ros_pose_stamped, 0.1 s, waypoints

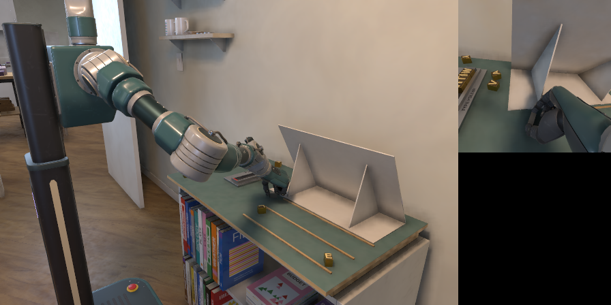R 551 -284 77, 18 33 -93, 88 -47 1, 12, tips 15 27 125, 15 64 126, 7 44 74, -10 40 66, -21 39 60. Base. Camera -161 -1015 569, 55 77 -32, 81 -58 -1
pose: {position: {x: 0.5506, y: -0.2840, z: 0.0774}, orientation: {x: -0.842, y: -0.505, z: -0.165, w: 0.095}}
gripper: {position: 0.0123}
thumb: {thumb_x: 0.0149, thumb_y: 0.0269, thumb_z: 0.1246}
index: {index_x: 0.0149, index_y: 0.0645, index_z: 0.1256}
middle: {middle_x: 0.0066, middle_y: 0.0439, middle_z: 0.0738}
ring: {ring_x: -0.0098, ring_y: 0.0402, ring_z: 0.0659}
little: {little_x: -0.0211, little_y: 0.0388, little_z: 0.0595}
base: {forward: 0.0000, left: 0.0000, turn_left: 0.000}

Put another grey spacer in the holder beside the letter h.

pose: {position: {x: 0.5506, y: -0.2839, z: 0.0771}, orientation: {x: -0.844, y: -0.501, z: -0.166, w: 0.093}}
gripper: {position: 0.0000}
thumb: {thumb_x: 0.0150, thumb_y: 0.0360, thumb_z: 0.1220}
index: {index_x: 0.0161, index_y: 0.0557, index_z: 0.1231}
middle: {middle_x: 0.0066, middle_y: 0.0438, middle_z: 0.0707}
ring: {ring_x: -0.0098, ring_y: 0.0402, ring_z: 0.0629}
little: {little_x: -0.0210, little_y: 0.0388, little_z: 0.0577}
base: {forward: 0.0003, left: 0.0008, turn_left: 0.001}
